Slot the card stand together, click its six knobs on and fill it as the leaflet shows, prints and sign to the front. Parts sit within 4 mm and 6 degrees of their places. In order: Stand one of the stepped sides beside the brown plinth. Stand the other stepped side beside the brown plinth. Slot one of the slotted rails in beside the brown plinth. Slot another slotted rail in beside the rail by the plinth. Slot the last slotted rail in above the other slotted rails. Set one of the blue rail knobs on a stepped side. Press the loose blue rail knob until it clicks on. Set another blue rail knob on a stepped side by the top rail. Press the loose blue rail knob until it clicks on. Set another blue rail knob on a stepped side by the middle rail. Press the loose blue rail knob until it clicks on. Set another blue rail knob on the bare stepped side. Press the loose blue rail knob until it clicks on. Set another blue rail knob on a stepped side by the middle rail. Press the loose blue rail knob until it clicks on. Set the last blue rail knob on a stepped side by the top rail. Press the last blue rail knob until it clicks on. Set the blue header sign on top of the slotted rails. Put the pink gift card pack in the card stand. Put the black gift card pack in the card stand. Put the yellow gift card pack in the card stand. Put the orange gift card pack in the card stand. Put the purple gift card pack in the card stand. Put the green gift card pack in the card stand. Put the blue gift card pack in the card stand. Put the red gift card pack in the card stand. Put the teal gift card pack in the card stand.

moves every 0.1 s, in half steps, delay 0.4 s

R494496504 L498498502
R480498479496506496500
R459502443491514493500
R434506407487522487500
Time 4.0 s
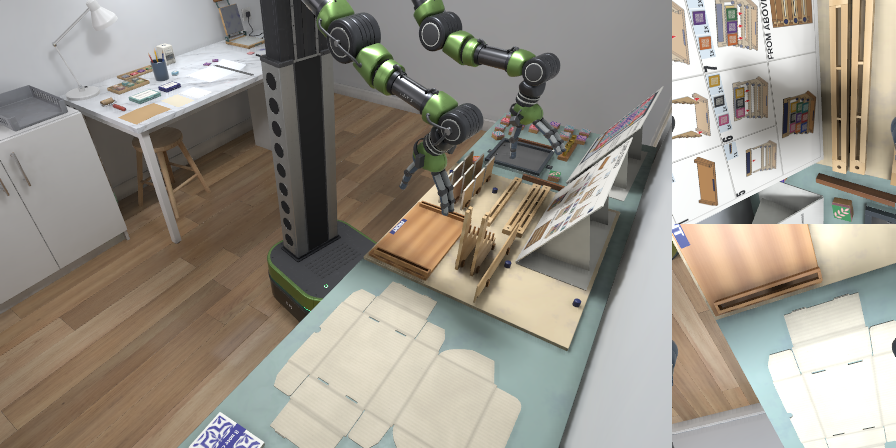C538 R558667487500600500566500425126t500425646i512574647m488574647e513581532 L647667541532588464442548566126t500575645i512426647m488426647e582601614

R421508388483526485500
R410506383481528485500
R407504385481528487500
R421502410483522489500
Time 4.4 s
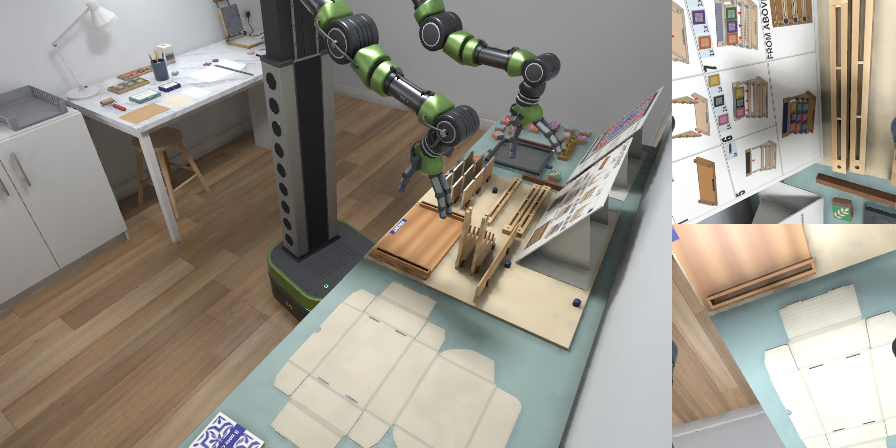C538 R555668482502600498563497422126t500425646i512574647m488574647e511581531 L647667541532588464442548566126t500575645i512426647m488426647e582600614

R448500446
R474498478
hold
hold
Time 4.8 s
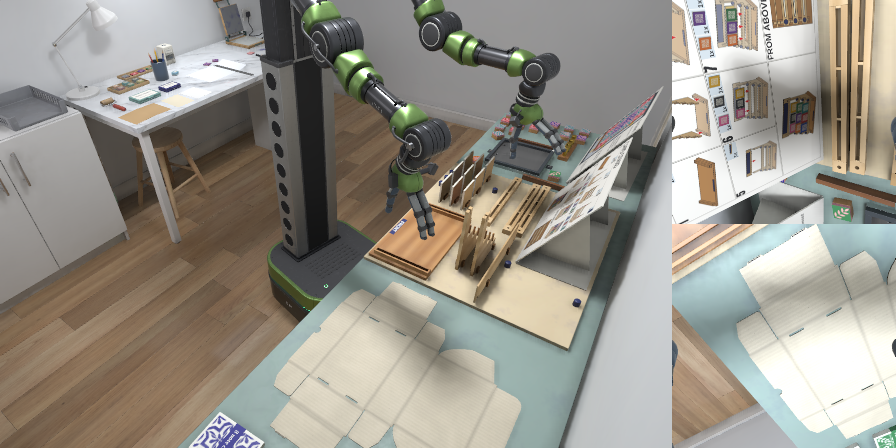C538 R542669463508599488550485415126t500425646i512574647m488574647e502581524 L646667541532588464442548566126t500575645i512426647m488426647e582600614

hold
hold
hold
B500500499
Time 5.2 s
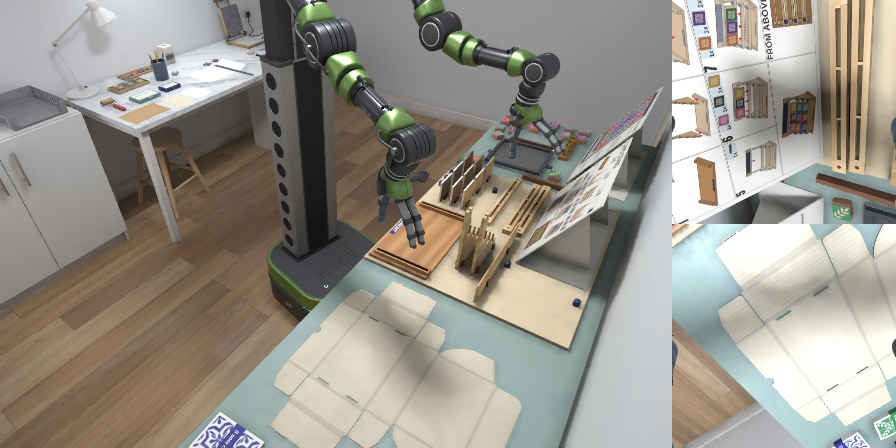C538 R538669457510598484547481414126t500425646i512574647m488574647e498581521 L646667541532588464442548566126t500575645i512426647m488426647e582600614

B500499494
B500498484
B501497472
B501495461
B501494451
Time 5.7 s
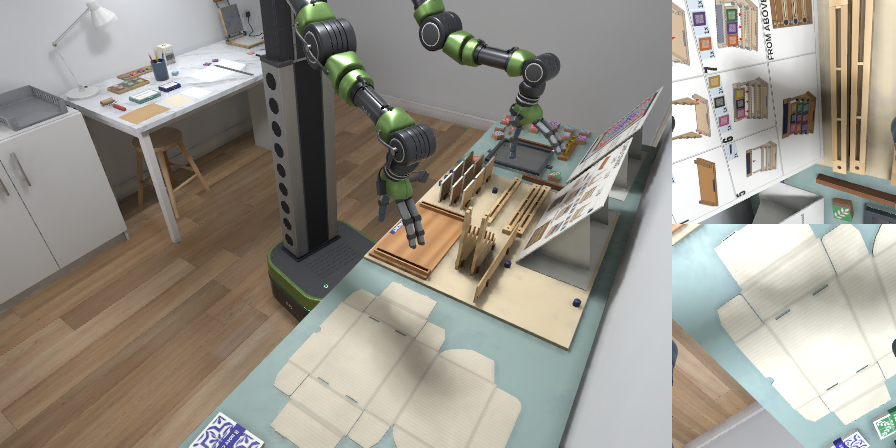C538 R538669457510598484546481413126t500425646i512574647m488574647e498581521 L646667540531588464442548566126t500575645i512426647m488426647e582600614

B501493442
B502492435
B502491429
B501490424
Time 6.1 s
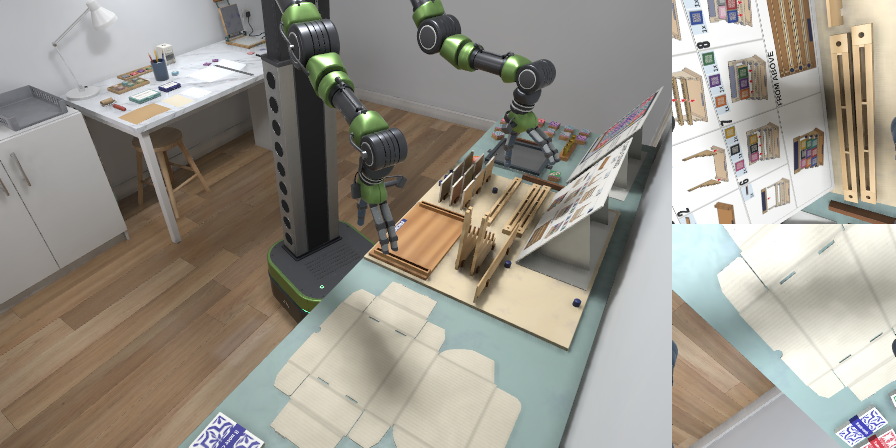C538 R520669452508598483538481410126t500425646i512574647m488574647e488581519 L636667525528588461448548571126t500575645i512426647m488426647e579600606

B501490420
B501490419
B501490420
B501490422
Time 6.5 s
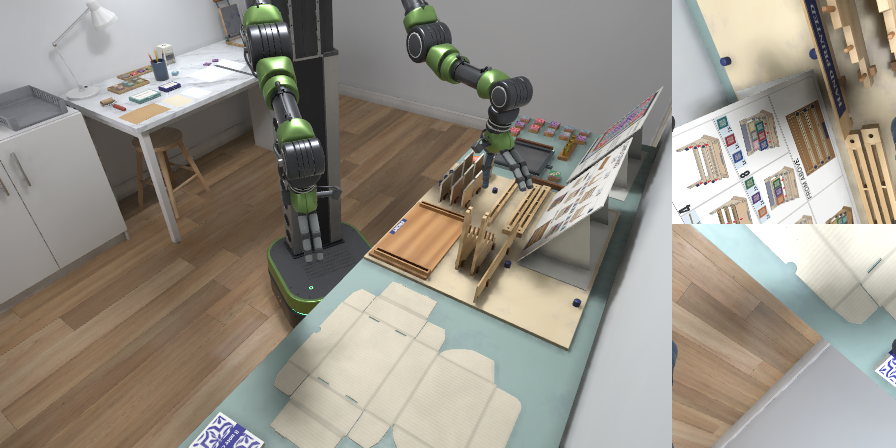C538 R479669446505598482520481404126t500425646i512574647m488574647e463581518 L607667495520588457463548580126t500575645i512426647m488426647e568600587

B502491425
B502492431
B501492438
B501493446
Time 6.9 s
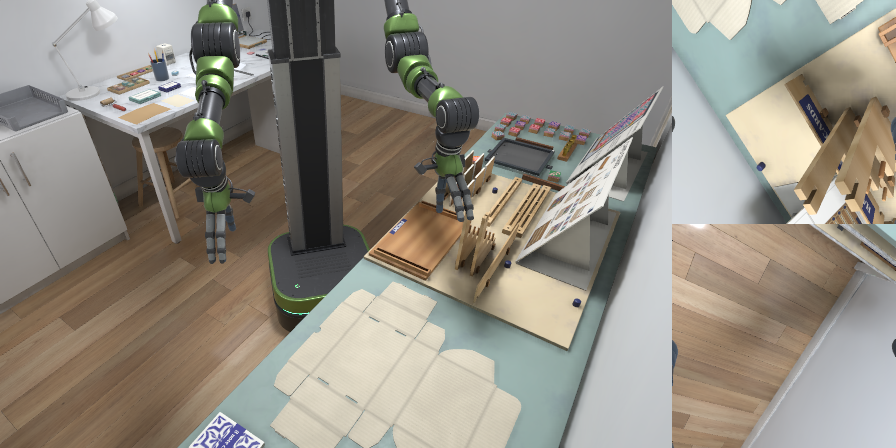C538 R430670449500598481496481402126t500425646i512574647m488574647e432581524 L566667467509588453483548586126t500575645i512426647m488426647e550600566

B501495455
B501496465
B500497476
B500498488
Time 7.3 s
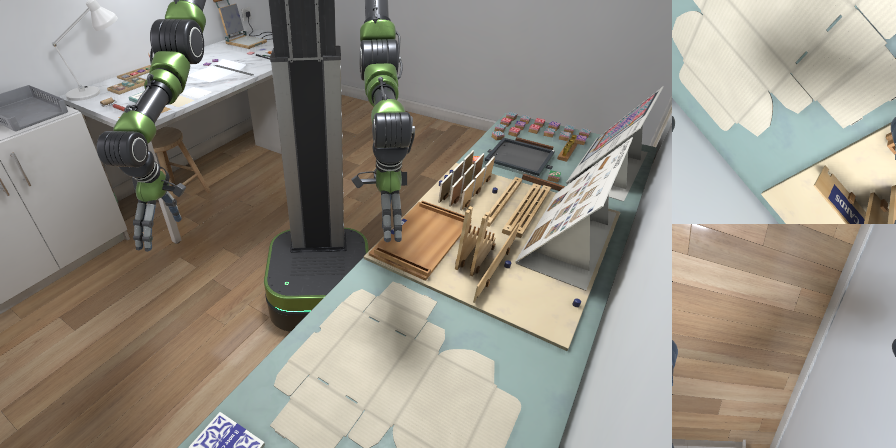C538 R391670461497598481477481404126t500425646i512574647m488574647e407581534 L528667452500588452501548588126t500575645i512426647m488426647e531600551

hold
hold
hold
hold
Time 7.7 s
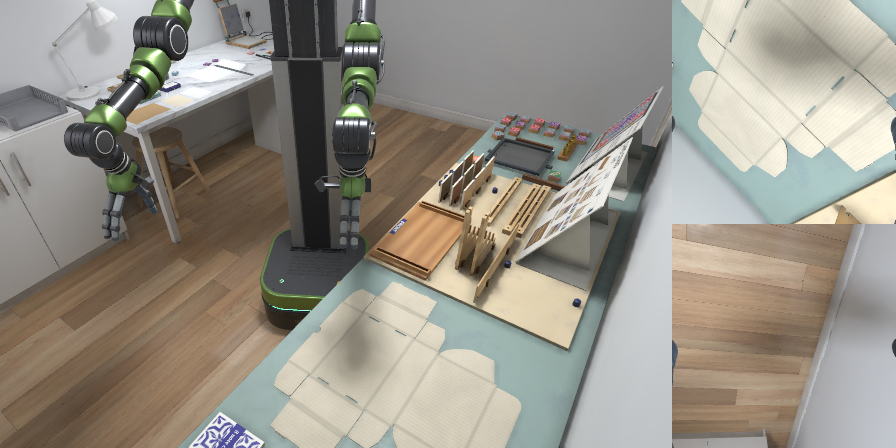C538 R374670470495598482468481407126t500425646i512574647m488574647e394581542 L509667447496588453509548587126t500575645i512426647m488426647e520600545

hold
L501496508500502500500t500499500i500501500m500501500
L505494532502510498500t500491500i500509500m500509500
L511492561504520496500t500488500i500512500m500512500
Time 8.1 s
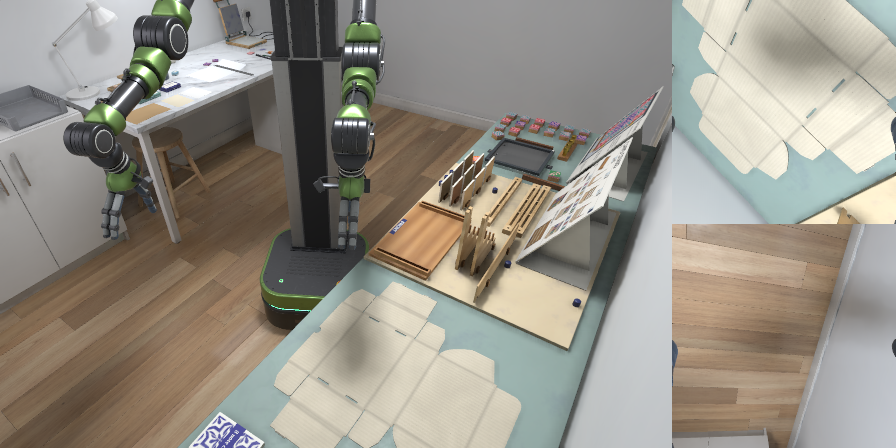C538 R374669470495598482468481407126t500425646i512574647m488574647e393581542 L509667447495588452509548587126t500575645i512426647m488426647e519600545

L515496593502530494500t500489500i500511500m500511500
L517500615499538490500t500489500i500511500m500511500
L518508629495544488500t500489500i500511500m500511500
L519512635493548487500t500489500i500511500m500511500
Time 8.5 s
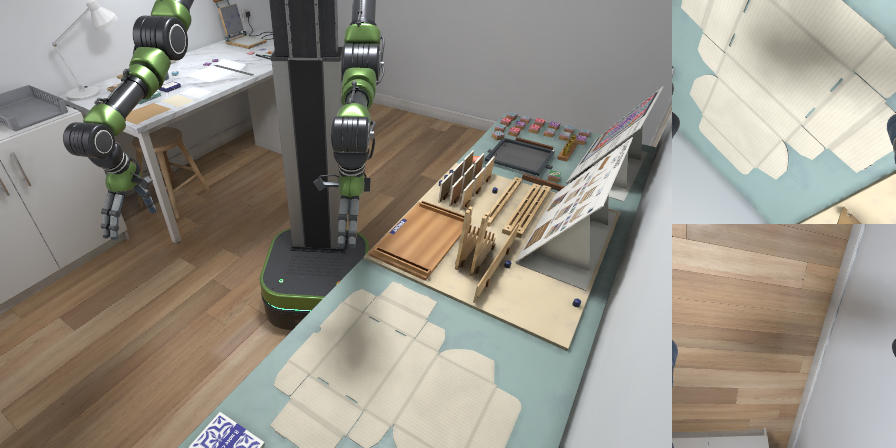C538 R374670470495598482468481407126t500425646i512574647m488574647e393581542 L509666449494588453511547587122t500570646i512431647m488431647e519601546

L519516637495548484500t500489500i500511500m500511500
L519518637497548484500t500489500i500511500m500511500
L519520637503548482500t500489500i500511500m500511500
L521520635507548481500t500489500i500512500m500512500
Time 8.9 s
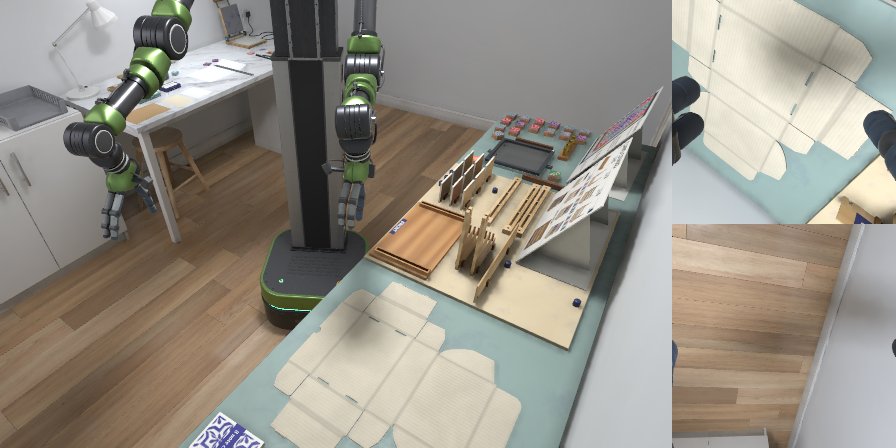C538 R374669470495598482468481407126t500425646i512574647m488574647e393581542 L512667466489588454531547583093t500556646i512445647m488445647e521613561

L524520630511548481500t500489500i500512500m500512500
L530520624515546481500t500488500i500512500m500512500
L537522613517546481500t500488500i500512500m500512500
L544522599515544481500t500487500i500513500m500513500
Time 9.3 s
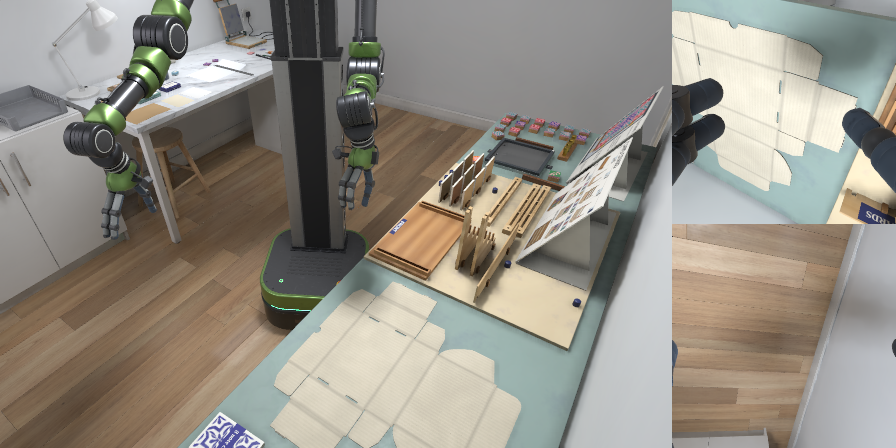C538 R374669470495598482468481407126t500425646i512574647m488574647e393580542 L514670487485589456556544570068t500543646i512458647m488458647e523622583

L553522582511546481500t500496499i500503499m500503499
L561522565505546482500t500487496i500510497m500510497
L572524548501548484500t500497499i500502499m500502499
L581522532497550484500t500488497i500510498m500510498
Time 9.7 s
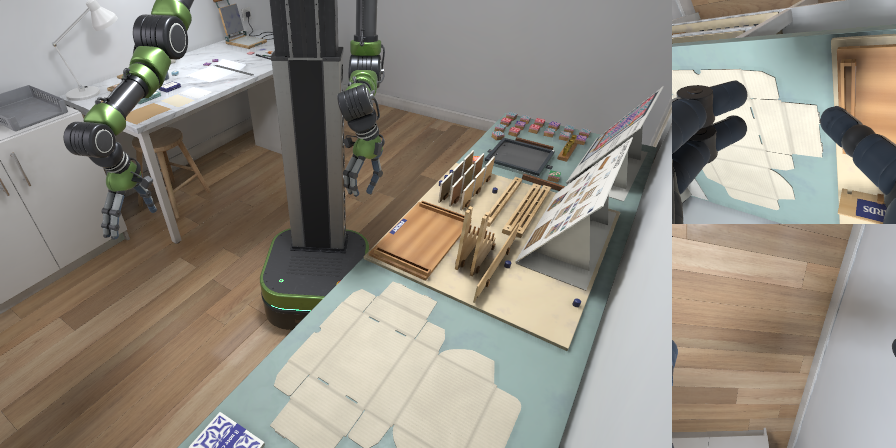C538 R374669470495598482468481407126t500425646i512574647m488574647e393580542 L519673506484593467576533556040t500529646i512472647m488472647e524625599

L591522515495550484500t500501502i500500502m500500502
L598522498493550485500t500496499i500503500m500503500
L607522481491550485500t500487495i500510497m500510497
L616522467491550485500t500503501i500499500m500499500
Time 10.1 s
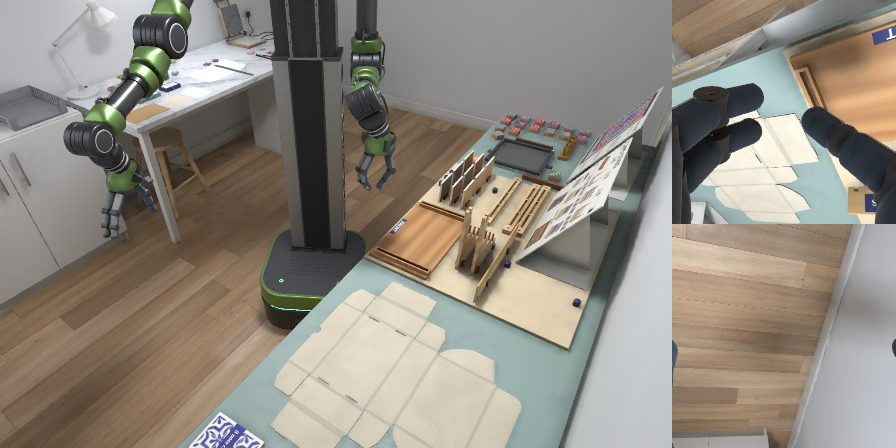C538 R374669470495598482468481407126t500425646i512574647m488574647e393580542 L529677516485595473590524536023t500519644i512480645m488480645e525625610

L621522456489548485500
L626522450489548487500
L626524448487548487500i500497501m500497501
L628524446487550489500
